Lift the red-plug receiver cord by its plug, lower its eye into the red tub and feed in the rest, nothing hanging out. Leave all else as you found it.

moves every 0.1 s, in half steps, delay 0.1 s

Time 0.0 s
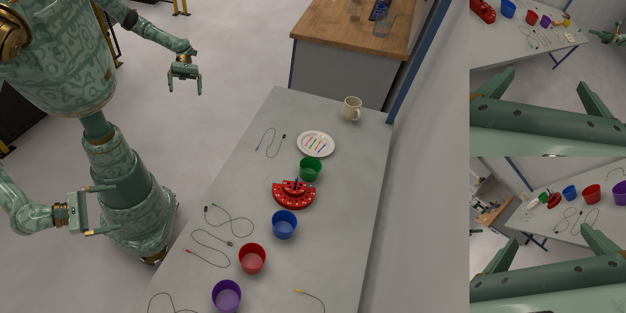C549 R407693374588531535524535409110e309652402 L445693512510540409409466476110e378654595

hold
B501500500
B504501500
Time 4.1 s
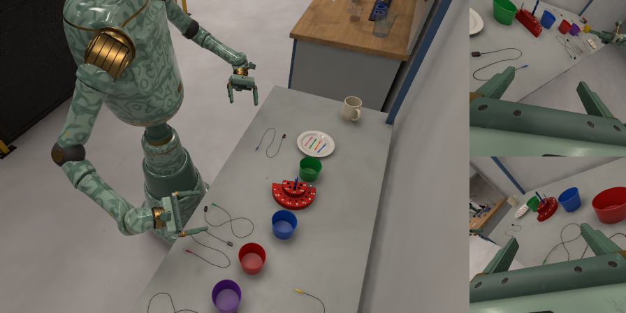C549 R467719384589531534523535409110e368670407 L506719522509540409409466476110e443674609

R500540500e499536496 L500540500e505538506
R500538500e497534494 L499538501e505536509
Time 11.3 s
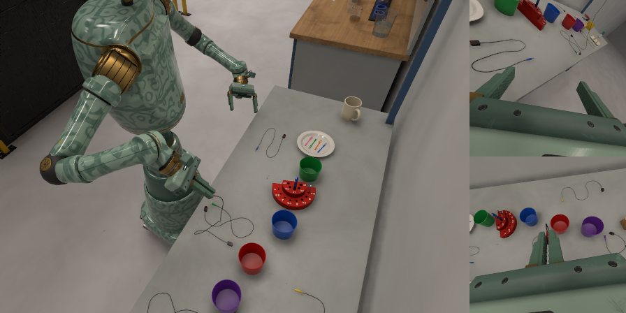C549 R479677373569570480473500404006e372663387 L506728522509540409409466476110e445684611

R510388502498496489500
R507388502498498491500
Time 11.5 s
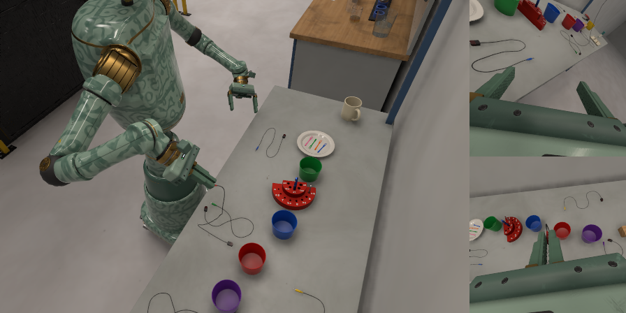C549 R480665374572567481474500403006e374660384 L506728522509540409409466476110e445684611

R504388502498498491500
R503388500497500494500
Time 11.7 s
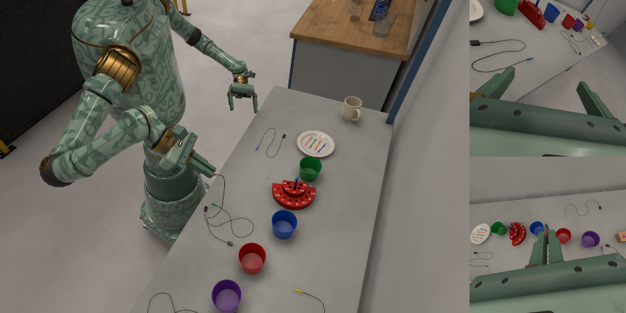C549 R481653374574564481475500403006e377657380 L506728522509540409409466476110e445684611

R501390499499500496500
R503390497
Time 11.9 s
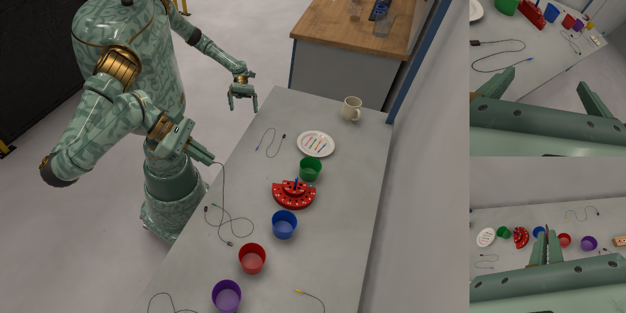C549 R481645374575563481475500403006e381653377 L506728522509540409409466476110e445684611

R510390491
R521392481
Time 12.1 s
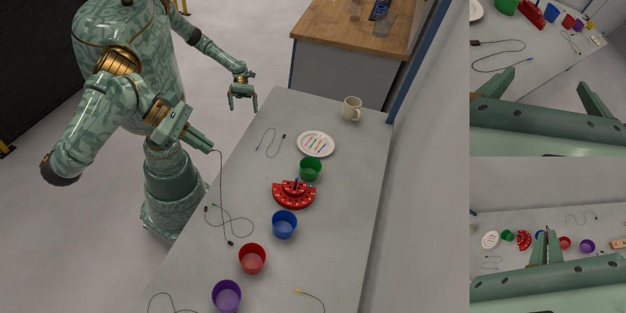C549 R481630373576562481475500403006e386647373 L506728522509540409409466476110e445684611

R525402477
R526414475
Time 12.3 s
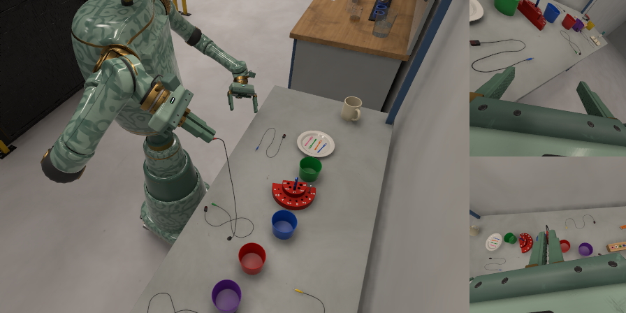C549 R484619371576562481476500403006e392639370 L506728522509540409409466476110e445684611

R524440476
R524464476
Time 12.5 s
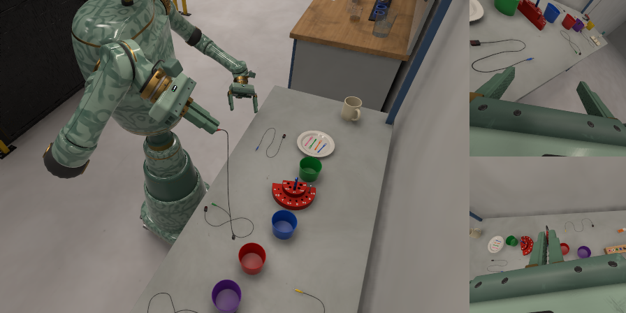C549 R486612369576563481476500403006e397632368 L506728522509540409409466476110e445684611

R526482475
R526490475
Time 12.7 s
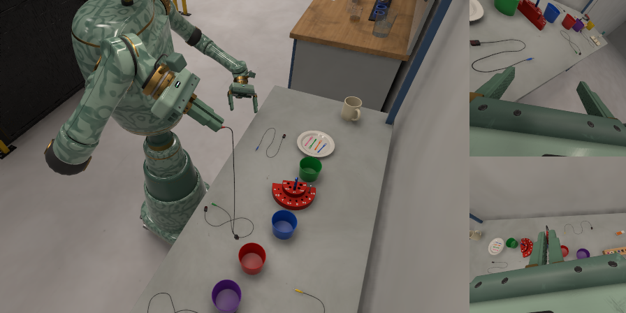C549 R489608367576562481476500403006e400629368 L506728522509540409409466476110e445684611

R524494476
R524496476
